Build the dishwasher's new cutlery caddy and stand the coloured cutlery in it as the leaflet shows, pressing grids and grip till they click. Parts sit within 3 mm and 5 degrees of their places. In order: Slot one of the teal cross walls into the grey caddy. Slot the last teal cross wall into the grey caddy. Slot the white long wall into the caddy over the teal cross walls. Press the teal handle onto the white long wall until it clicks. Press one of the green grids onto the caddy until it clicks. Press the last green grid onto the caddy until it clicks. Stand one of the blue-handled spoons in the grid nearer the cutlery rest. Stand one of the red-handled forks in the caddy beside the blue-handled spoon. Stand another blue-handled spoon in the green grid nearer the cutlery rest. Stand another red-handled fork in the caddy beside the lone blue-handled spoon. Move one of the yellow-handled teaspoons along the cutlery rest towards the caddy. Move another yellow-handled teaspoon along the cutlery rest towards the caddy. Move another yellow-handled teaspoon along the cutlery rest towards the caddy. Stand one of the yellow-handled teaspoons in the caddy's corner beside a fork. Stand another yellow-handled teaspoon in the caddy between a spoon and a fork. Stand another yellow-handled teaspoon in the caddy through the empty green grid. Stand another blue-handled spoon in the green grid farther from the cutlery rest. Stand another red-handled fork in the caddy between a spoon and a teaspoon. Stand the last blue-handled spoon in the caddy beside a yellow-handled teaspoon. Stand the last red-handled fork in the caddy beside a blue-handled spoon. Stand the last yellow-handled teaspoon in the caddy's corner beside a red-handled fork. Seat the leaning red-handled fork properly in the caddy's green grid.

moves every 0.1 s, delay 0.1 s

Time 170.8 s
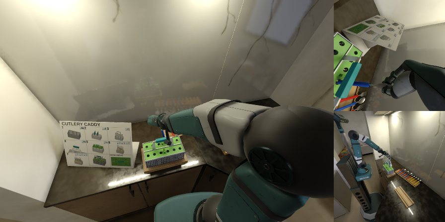C544 R491635366526577558407505536000t515537625i524551626m506553624e536533269

R501505501
R501505500
hold
hold
hold
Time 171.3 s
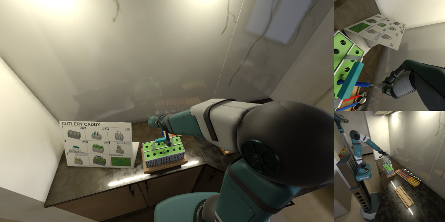C543 R491637367526577558407505536000t515537625i524551626m506553624e536533271

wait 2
R502503499496503501500
R504507498492505501500
R506510497489506500500
R506511497488507500500
R505510497488508500500
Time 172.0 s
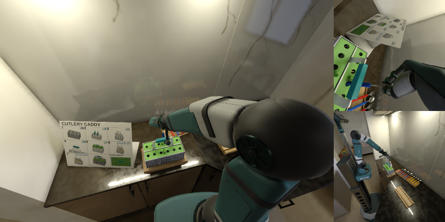C543 R494641365530585543410510543000t515537625i524551626m506553624e535533273

R506511497488508500500
R505511498488508500500
R505512499488508500500
R505512499489508499500
R504511499489508499500
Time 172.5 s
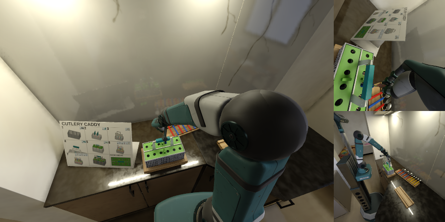C544 R496647363535592518418521553000t515537625i524551626m506552624e532535280

R504511499489509499500i498496497
R504512499489509499500
R503512500489509498500
R503512500489509498500
R503512500489509498500i498491498
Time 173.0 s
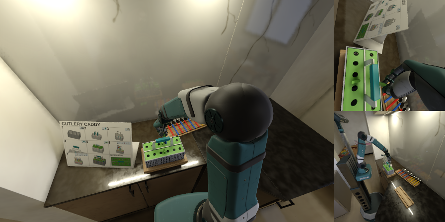C544 R498654362538592493428534561000t516538624i524555626m506552623e528538289

R503511500490508498500
R502509500492507498500
R501508499494505498500
R502505498496503499500t499510497i498490496
hold
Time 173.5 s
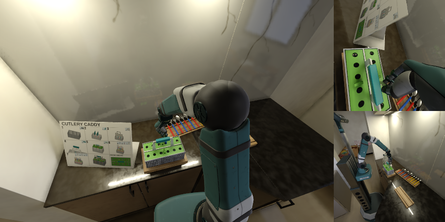C544 R499658362538590477436543564002t517538624i524556627m506553624e526541296

hold
R502501496
R503501495
R502503495t498510497
R502504496
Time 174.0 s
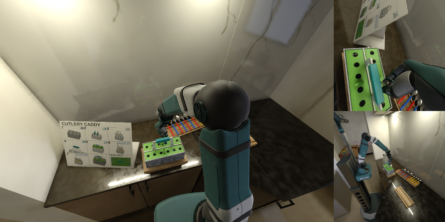C544 R499658361537590477436543564003t517538625i524556627m506554624e526540296

R502504497
hold
hold
Rt497510497
R500500499500500500500
hold
